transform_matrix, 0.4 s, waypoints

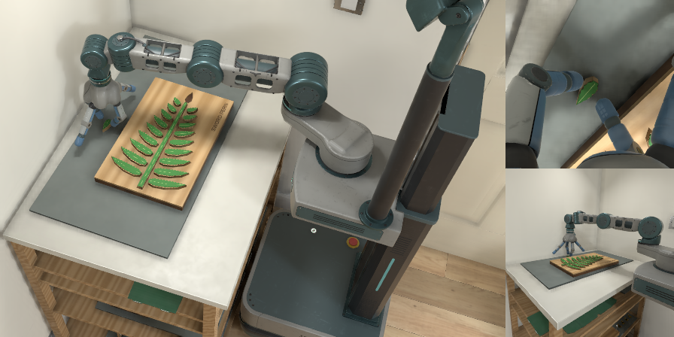R 748 48 43, 0 0 -100, -97 23 0, 29, tips 0 -24 158, 124 0 138, 0 24 158, -124 0 138. Base. Camera 91 1109 1491, 11 -58 -81, -95 -29 8
matrix: -0.228 -0.974 -0.002 0.748 -0.974 0.228 0.004 0.048 -0.003 0.003 -1.000 0.043; gripper: 0.029; thumb: 0.000 -0.024 0.158; index: 0.124 0.000 0.138; middle: 0.000 0.024 0.158; ring: -0.124 0.000 0.138
base: 0.000 0.000 0.000

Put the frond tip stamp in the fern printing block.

matrix: -0.228 -0.974 0.001 0.748 -0.974 0.228 0.003 0.048 -0.003 0.000 -1.000 0.029
